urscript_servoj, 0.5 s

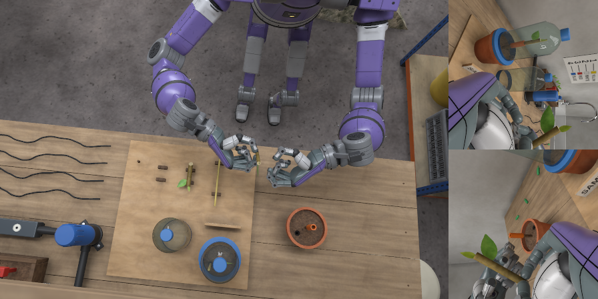R joints 69 41 -21 102 99 -56 87, 563 -84 1071, -8 99 14, 80 15 -58, 0, tips 17 35 106, 19 54 108, 7 44 67, -10 41 60. L joints 78 13 -22 92 79 -65 88, 587 -62 1091, -20 -97 15, -79 25 55, 11, tips 17 -29 107, 17 -65 108, 6 -44 74, -10 -40 66. Torso joints 370. Base. Camera 772 -166 1859, -26 -1 -97, -10 100 1
servoj([1.2060, 0.7180, -0.3669, 1.7883, 1.7220, -0.9843, 1.5187]) # right
rq_move(255) # right
set_thumb([0.017, 0.035, 0.106]) # right
set_index([0.019, 0.054, 0.108]) # right
set_middle([0.007, 0.044, 0.067]) # right
set_ring([-0.010, 0.041, 0.060]) # right
servoj([1.3560, 0.2266, -0.3818, 1.5973, 1.3832, -1.1404, 1.5354]) # left
rq_move(226) # left
set_thumb([0.017, -0.029, 0.107]) # left
set_index([0.017, -0.065, 0.108]) # left
set_middle([0.006, -0.044, 0.074]) # left
set_ring([-0.010, -0.040, 0.066]) # left
set_torso([0.370])
set_base([0.000, 0.000, 0.0000])

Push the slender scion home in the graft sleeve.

rq_move(254) # right
set_thumb([0.018, 0.037, 0.105]) # right
set_index([0.019, 0.052, 0.106]) # right
servoj([1.3854, 0.2322, -0.4989, 1.6669, 1.2742, -1.0548, 1.6989]) # left
rq_move(225) # left
set_thumb([0.017, -0.028, 0.106]) # left
set_middle([0.006, -0.044, 0.075]) # left
set_ring([-0.010, -0.040, 0.067]) # left
set_base([0.000, 0.000, 0.0001])
